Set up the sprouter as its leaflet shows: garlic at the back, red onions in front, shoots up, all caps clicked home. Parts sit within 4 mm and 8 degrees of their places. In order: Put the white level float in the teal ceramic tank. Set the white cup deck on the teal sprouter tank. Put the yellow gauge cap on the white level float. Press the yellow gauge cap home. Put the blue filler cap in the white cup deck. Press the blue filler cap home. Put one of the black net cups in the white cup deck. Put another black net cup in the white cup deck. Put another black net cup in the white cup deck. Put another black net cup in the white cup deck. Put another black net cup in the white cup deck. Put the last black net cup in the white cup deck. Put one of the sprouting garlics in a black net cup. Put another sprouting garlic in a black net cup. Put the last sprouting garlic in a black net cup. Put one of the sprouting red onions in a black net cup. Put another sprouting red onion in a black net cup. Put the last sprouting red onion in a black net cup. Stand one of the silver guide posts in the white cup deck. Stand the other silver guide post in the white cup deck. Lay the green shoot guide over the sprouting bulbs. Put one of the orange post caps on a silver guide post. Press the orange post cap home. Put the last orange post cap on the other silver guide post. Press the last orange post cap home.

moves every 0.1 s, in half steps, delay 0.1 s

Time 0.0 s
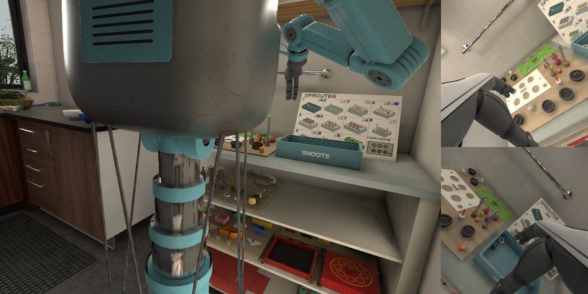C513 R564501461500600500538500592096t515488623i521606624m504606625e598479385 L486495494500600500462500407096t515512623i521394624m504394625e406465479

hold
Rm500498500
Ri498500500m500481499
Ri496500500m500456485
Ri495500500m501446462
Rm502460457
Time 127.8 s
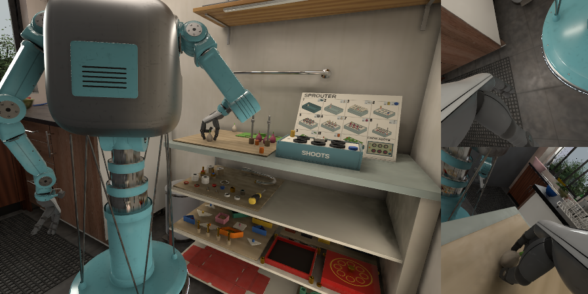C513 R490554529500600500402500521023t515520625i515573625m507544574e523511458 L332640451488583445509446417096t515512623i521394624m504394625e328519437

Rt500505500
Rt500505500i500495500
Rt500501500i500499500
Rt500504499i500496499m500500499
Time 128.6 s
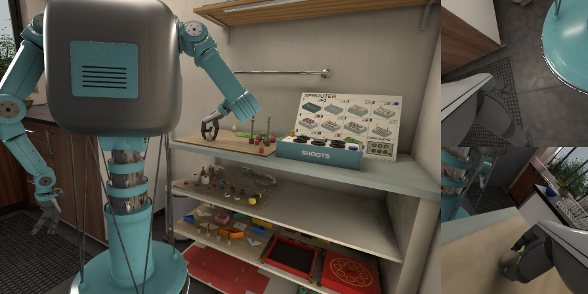C513 R490554529500600500402500521016t515525625i516568625m507544571e523510458 L332640451488583445509446417096t515512623i521394624m504394625e328519437

R500494500m500500497
R500492500
R500492500m500500498
R500494500
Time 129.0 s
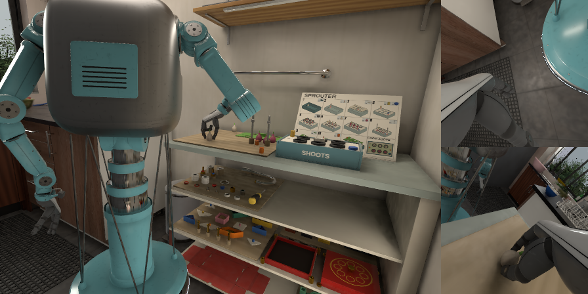C513 R490553529500600500402500521015t515525625i516568625m507544568e523510458 L332640451488583445509446417096t515512623i521394624m504394625e328519437

hold
hold
hold
R500478500
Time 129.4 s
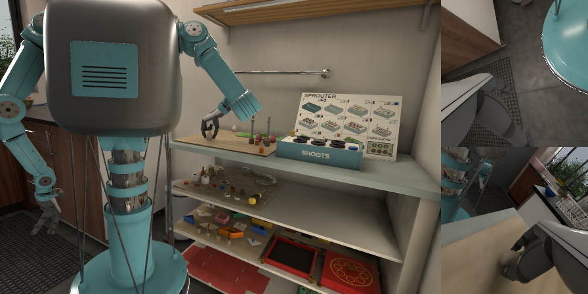C513 R490552529500600500402500521015t515525625i516568625m507544567e524510458 L332640451488583445509446417096t515512623i521394624m504394625e328519437

R504454499500502500500e507494503
R515436495500508500500e511488495
R532430487500514500500e513482485
R554438478500524500500e507482466
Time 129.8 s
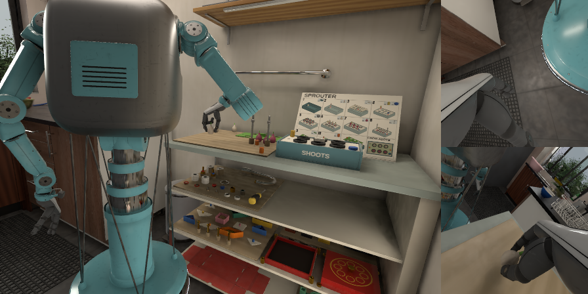C513 R492542529500600500403500525015t515526625i516568625m507544567e525509458 L332641451488583445509446417096t515512623i521394624m504394625e328519437

R574454473500532500500e495484450
R583470469498538500500
R585478469498538500500
R585482469500538498500
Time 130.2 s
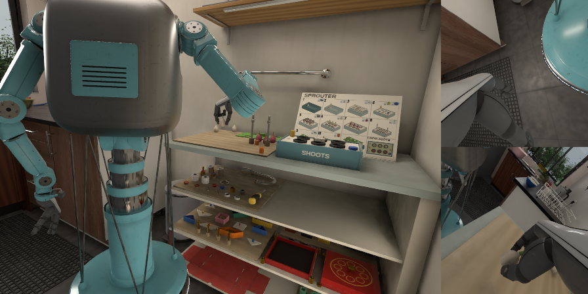C513 R507533523499600500412499547015t515526625i516568625m507544567e525505449 L332640451488583445509446417096t515512623i521394624m504394625e328519437

R585482469500538498500
R585482467500538498500
R585482469500538500500
R585482469498538500500
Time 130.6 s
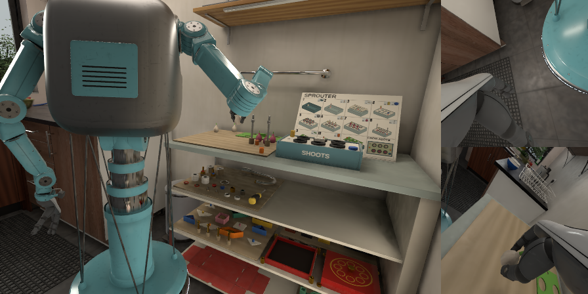C513 R525529516500600501428499570015t515526625i516568625m507544567e521503440 L332640451488583445509446417096t515512623i521394624m504394625e328519437

R585482469498538500500
R585482469500538498500
R585482469500538498500
R585482469500538498500
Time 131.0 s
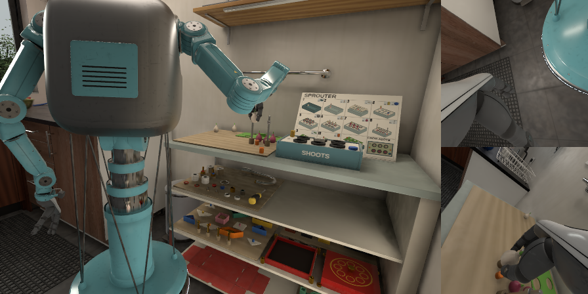C513 R543525509499600500450499587015t515526625i516568625m507544567e521501436 L332640451488583445509446417096t515512623i521394624m504394625e328519437

R585482469500538498500
R583482469500538498500
R583482469500538500500
R585480469500538500500
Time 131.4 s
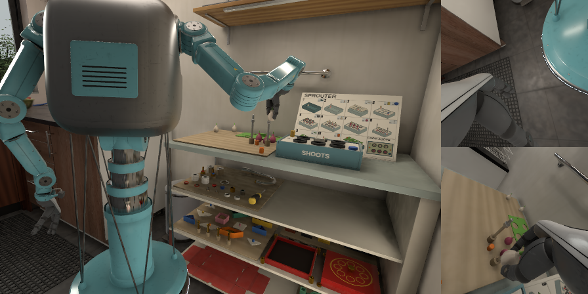C513 R561521503500600500476499597015t515526625i516568625m507544567e522498435 L332640451488583445509446417096t515512623i521394624m504394625e328519437

R585480469498538498500
R585482469498538498500
R585482469500538498500
R585482469500538498500
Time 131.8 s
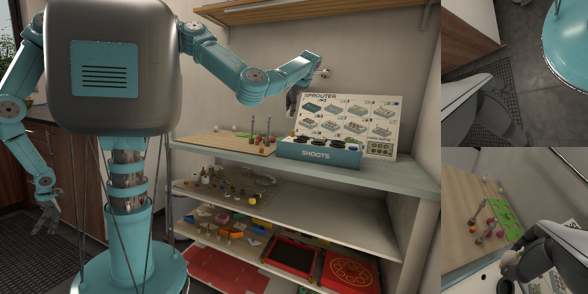C513 R579517496499600500503500600015t515526625i516568625m507544567e526495435 L332640451488583445509446417096t515512623i521394624m504394625e328519437

R583480469500538498500
R583480469500540498500
R585482469500540498500
R585482469500538498500t501506499
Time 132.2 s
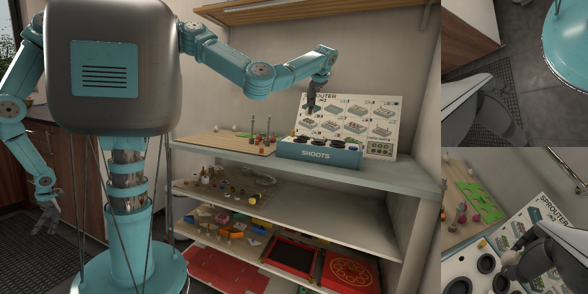C513 R597513489499600500531500595015t515526625i516568625m507544567e531490437 L332640451488583445509446417096t515512623i521394624m504394625e328519437

R585484469498538498500
R585490469498538498500
R584506471500538498500
R570542474500532498500
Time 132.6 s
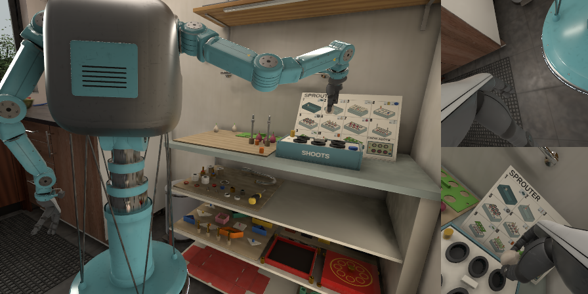C513 R615511483499600500556500583015t515526625i516568626m507544567e538483442 L332640451488583445509446417096t515512623i521394624m504394625e328519437

R553576480500524498500
R530592489
R512590497498504498500
R502572502
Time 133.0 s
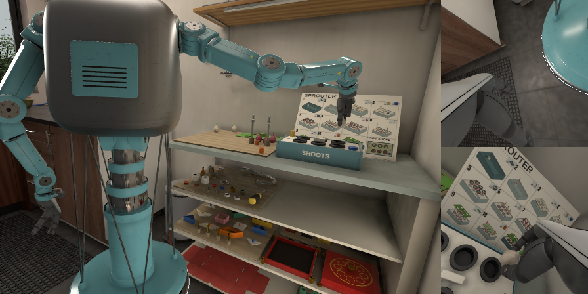C513 R624526479499600501567500574015t515526625i516568626m507544567e541483448 L332640451488583445509446417096t515512623i521394624m504394625e328519437

R500550500500500498500
R498526500
hold
hold
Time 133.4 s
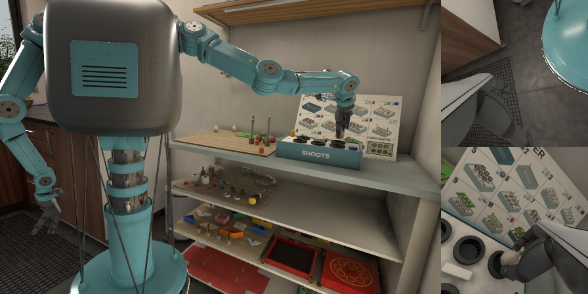C513 R624535479500600500567500574015t515526625i516568626m507544567e540486450 L332640451488583445509446417096t515512623i521394624m504394625e328519437

hold
hold
R500508500
R500516498
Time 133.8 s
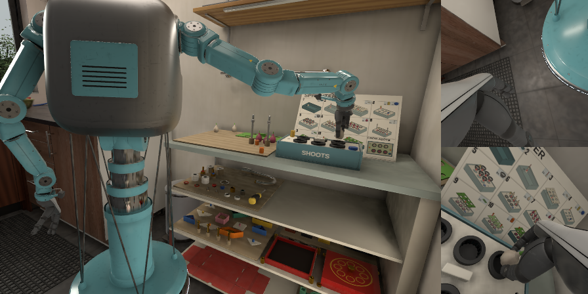C513 R624535479500600500567500574015t515526625i516568626m507544567e540486450 L332640451488583445509446417096t515512623i521394624m504394625e328519437

R500520500
R500518500t501504499i500496499
R500512500t500501500i500499500
R500506500t500499500i500501500
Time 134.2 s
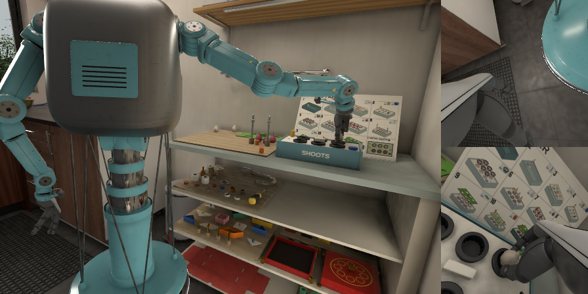C513 R624539479500600500567500574016t516525625i515568625m507544567e540487451 L332640451488583445509446417096t515512623i521394624m504394625e328519437

Rt500499500
Rt500498500i500502500
Rt500497500i500502500
Rt500493500i500505500m500500501
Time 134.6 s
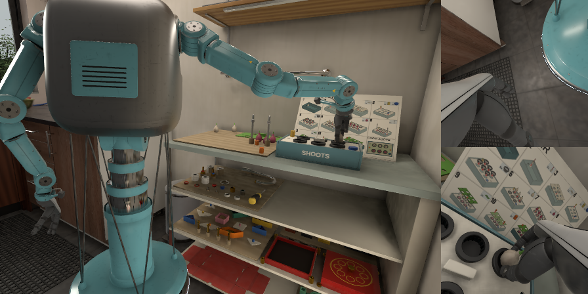C513 R624539479500600500567500574018t516524625i515570626m507544567e540487452 L332640451488583445509446417096t515512623i521394624m504394625e328519437

Rt500492500m500500504
Rt500493500m500500505
Rt500498500m499500505
R500490500t500501500
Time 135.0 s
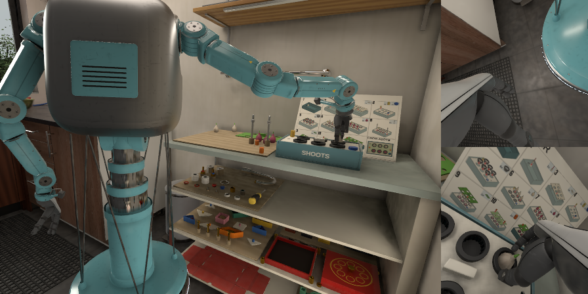C513 R624539479500600500567500574028t515517625i515575626m507543571e540488452 L332640451488583445509446417096t515512623i521394624m504394625e328519437

R500470500m500500502
R500444500
R500424500m500500501
R487426513t500499500i500501500
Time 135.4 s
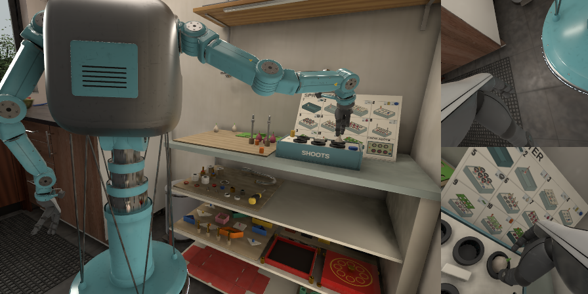C513 R624531479500600500567500574026t516518625i515575626m506543574e540486450 L332640451488583445509446417096t515512623i521394624m504394625e328519437

R463448535500496500500
R440474554500494500500
R427496569500492502500
R421508577500490502500
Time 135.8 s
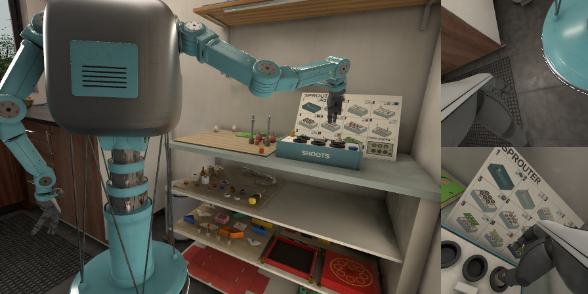C513 R615522487501600500565500576028t516517625i515576626m506543574e537487445 L332640451488583445509446417096t515512623i521394624m504394625e328519437

R419514578500490502500
R419514578502490502500
R419512578502490502500
R419512578500488502500
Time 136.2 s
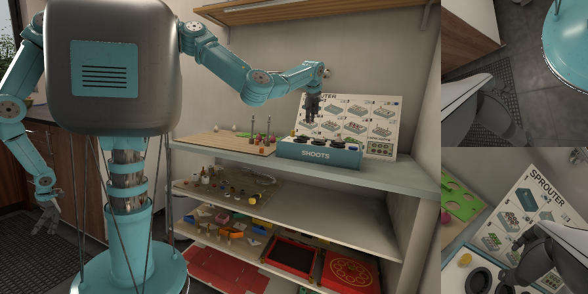C513 R599524503500600500560500580028t516517625i515576626m506543574e531495443 L332640451488583445509446417096t515512623i521394624m504394625e328519437

R419512578500488502500
R419512578500490500500
R419512578500490500500
R419512578502490502500
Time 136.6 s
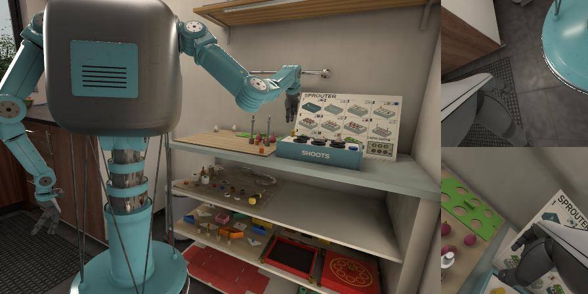C513 R582527519501600499554500584028t516517625i515576626m506543574e528500445 L332640451488583445509446417096t515512623i521394624m504394625e328519437

R419512578502490502500
R419512578500490502500
R419510578500490500500
R420510575500490500500
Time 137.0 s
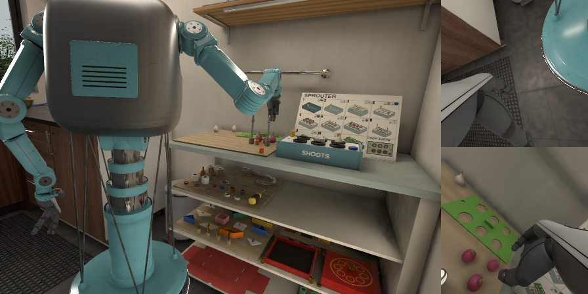C513 R564529536500600500548500588028t516517625i515576626m506543574e528503450 L332640451488583445509446417096t515512623i521394624m504394625e328519437

R420512575500490500500
R418512576500490502500
R419512578502490502500
R419510578502490502500
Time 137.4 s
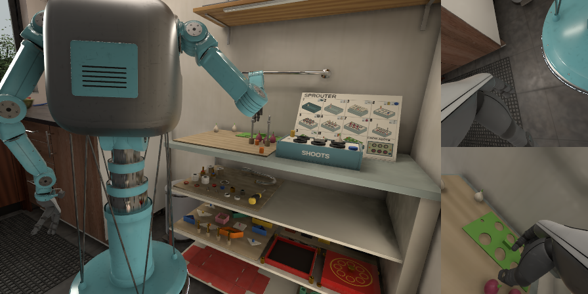C513 R547532552500600499541501591028t516517625i515576626m506543574e529505460 L332640451488583445509446417096t515512623i521394624m504394625e328519437

R419510578500490500500
R420512575500490500500
R420512575502490500500
R418512576502490502500
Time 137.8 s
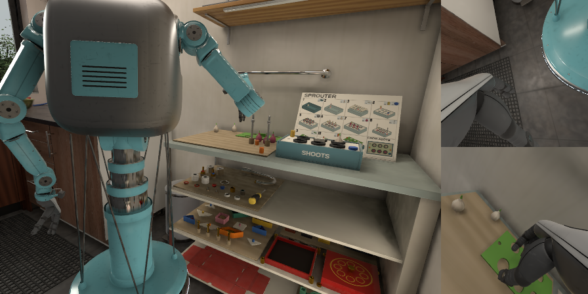C513 R531534568500600499535500594028t516517625i515576626m506543574e530507474 L332640451488583445509446417096t515512623i521394624m504394625e328519437

R419510578500490502500
R419510578500490502500
R418512576502490500500
R420512573502490500500
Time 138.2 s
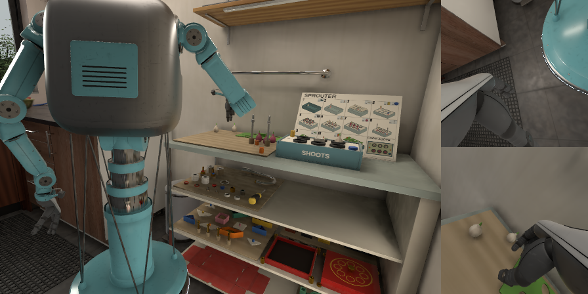C513 R514536584500600499528501596028t516517625i515576626m506543574e524509491 L332640451488583445509446417096t515512623i521394624m504394625e328519437

R427510569500492502500
R439508559500492502500
R454506541502494500500
R471504525
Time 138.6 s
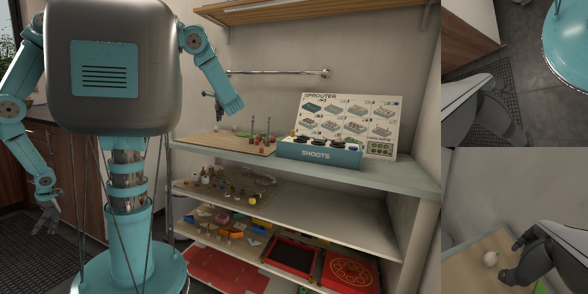C513 R499539598500600499522501597028t516517625i515576626m506543574e514510506 L332640451488583445509446417096t515512623i521394624m504394625e328519437

hold
hold
hold
R500518500
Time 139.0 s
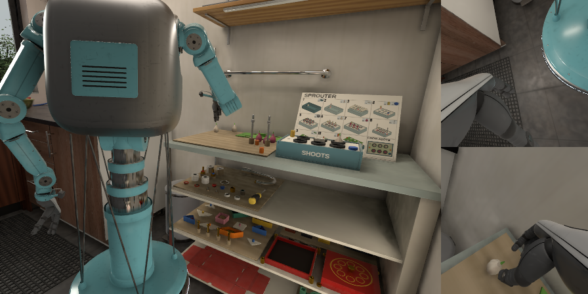C513 R497539600500600500522500598028t516517625i515576626m506543574e511511509 L332640451488583445509446417096t515512623i521394624m504394625e328519437

R500538500
R500554500
R500558500t500503500i500497500
R500552500t500505499i500495499m500500499
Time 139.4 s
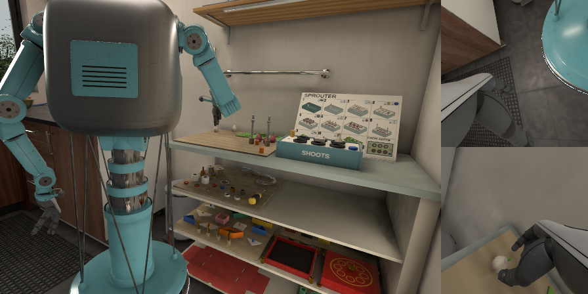C513 R497547600500600500522500598028t516517625i515576626m506543574e511512507 L332640451488583445509446417096t515512623i521394624m504394625e328519437

R500540500t500502500i500498500m500500501
R500522498m500500501
hold
hold
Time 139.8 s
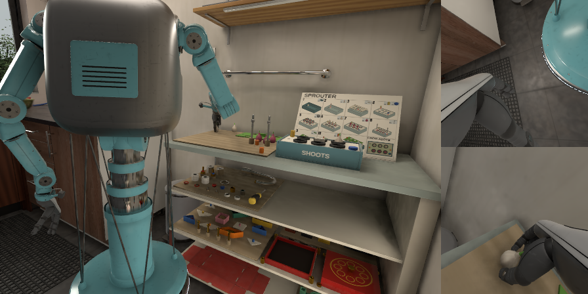C513 R497554600500600500522500598024t516520624i515574626m506543575e509514506 L332640451488583445509446417096t515512623i521394624m504394625e328519437

Rt500503500i500496500
Rt500505500i500494500
Rt500505500i500494500
Rt500505500i500494500
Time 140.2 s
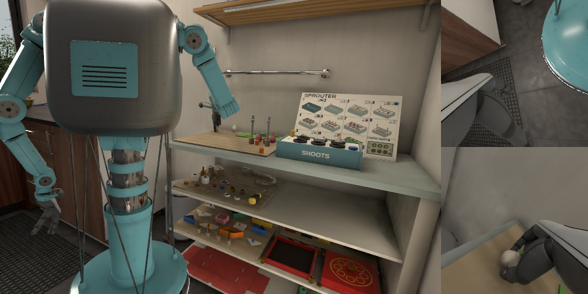C513 R497554600500600500522500598019t516523625i515570626m506543575e509514506 L332640451488583445509446417096t515512623i521394624m504394625e328519437

Rt499500500i500498500
Rt500504499i501494499m500500498
Rt500505499i500494498m500500497
Rt500507498i500493498m500500497
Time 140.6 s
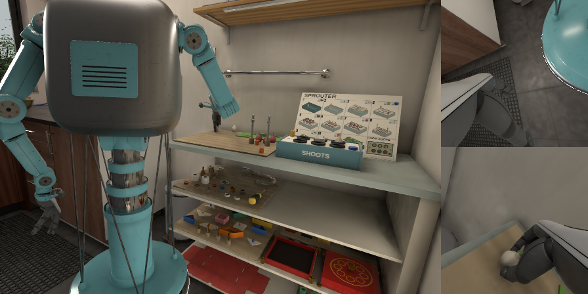C513 R497554600500600500522500598017t515524625i516568626m506543574e509514506 L332640451488583445509446417096t515512623i521394624m504394625e328519437

Rt500507499m500500497
R500496500m500500497
R500494502m500500497
R500492502
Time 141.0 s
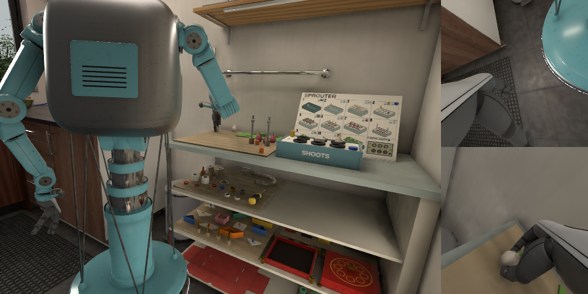C513 R497554600500600500522500598016t515524625i515567625m506543570e509514506 L332640451488583445509446417096t515512623i521394624m504394625e328519437

R500492500m500500497
hold
hold
hold
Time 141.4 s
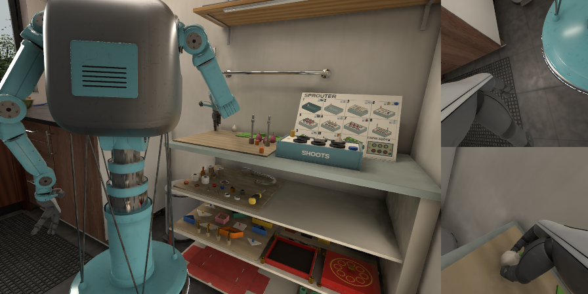C513 R497552600500600500522500598016t515524625i515567625m506543566e509514506 L332640451488583445509446417096t515512623i521394624m504394625e328519437

R502478500
R505454495
R515434486500504500500
R526432472500512500500
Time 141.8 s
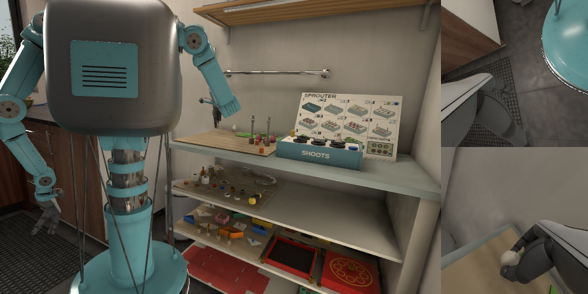C513 R498546599500600500522500598016t515524625i515567625m506543566e510513506 L332640451488583445509446417096t515512623i521394624m504394625e328519437

R549442452498520500500
R565460434498526500500
R576476426500530500500
R579484421500532500500
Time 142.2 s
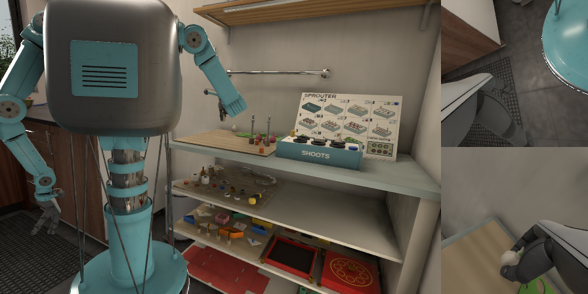C513 R508535589500600500537500593016t515524625i515567625m506543566e517511501 L332640451488583445509446417096t515512623i521394624m504394625e328519437

R579488421498532500500
R579488421498532500500
R581490422498532500500
R581488421498532500500
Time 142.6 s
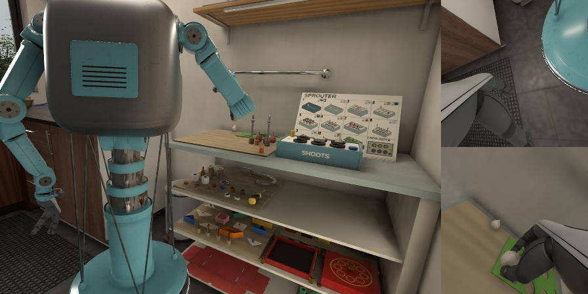C513 R525532572499600501557500582016t515524625i515567625m506543566e523511487 L332640451488583445509446417096t515512623i521394624m504394625e328519437

R579488421500532498500
R579490421500532498500
R581490421498532500500
R581488421498532500500
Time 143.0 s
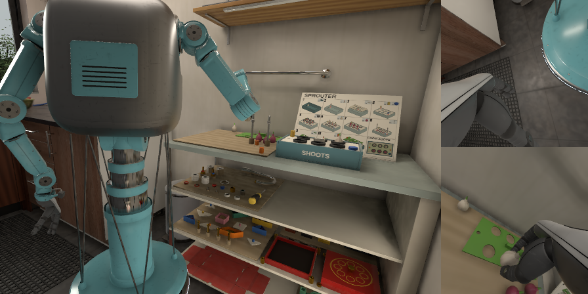C513 R541530556500600501574500567016t515524625i515567625m506543566e525511473 L332640451488583445509446417096t515512623i521394624m504394625e328519437

R579488421498532498500
R579488421498532498500
R579490421500532500500
R579490423500532500500e500492463
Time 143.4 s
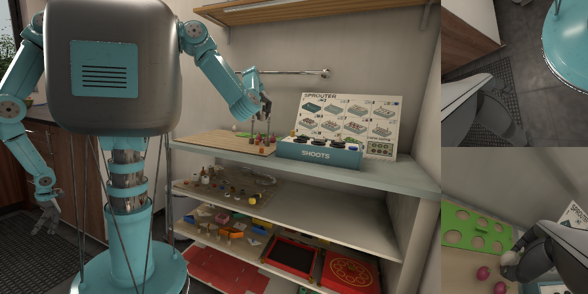C513 R558527539499600500587500549016t515524625i515567625m506543566e524510463 L332640451488583445509446417096t515512623i521394624m504394625e328519437

R579488421498532498500
R579486423498532498500
R577488421500532498500
R577488421500532498500
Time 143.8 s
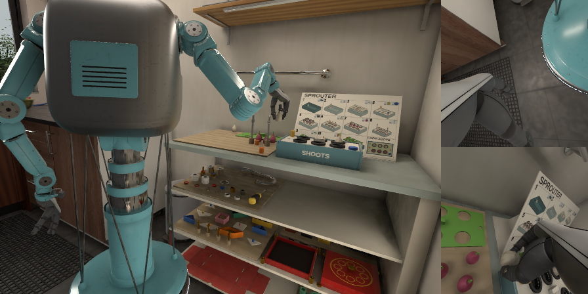C513 R574525523499600500596501527016t515524625i515567625m506543566e524509456 L332640451488583445509446417096t515512623i521394624m504394625e328519437

R579488423498532500500
R579488423498530500500
R579488423500530498500
R577488421500532498500e516480490
